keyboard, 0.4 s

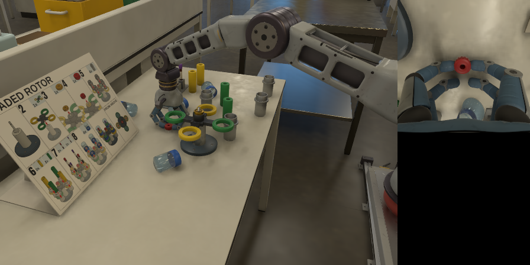R -100 599 1022, 0 100 1, -95 0 30, 24, tips 18 -21 131, 18 18 131, -18 15 130, -18 -16 130. Base. Camera 601, 0 52 85, 100 0 0

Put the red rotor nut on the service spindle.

> z2 index 0 1 -1 middle 0 -6 0 ring 0 6 0
